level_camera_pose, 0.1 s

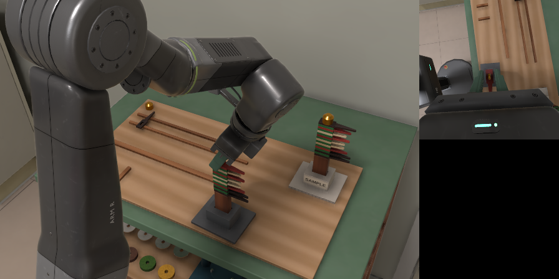R -6 642 671, -40 88 26, 54 0 84, 24. Base. Camera 1655, -3 66 75, 100 4 0
R498661418460588526554500584024 B500500500

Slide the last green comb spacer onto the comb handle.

R498656418460588526554500584024
